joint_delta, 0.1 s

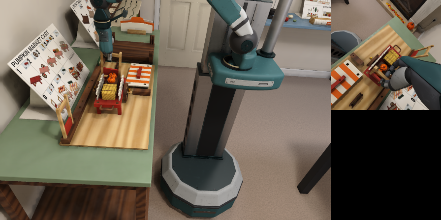R joints 88 38 79 64 -90, 48 -556 1028, -60 -2 -80, 80 3 -60, 0, tips 17 46 122, 18 63 109, 5 40 64. Torso joints 657. Base. Camera 991 -345 1501, -77 4 -63, -1 100 8

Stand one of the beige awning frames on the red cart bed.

R502514480523498500t501509496i501496499m500500500 B500500500
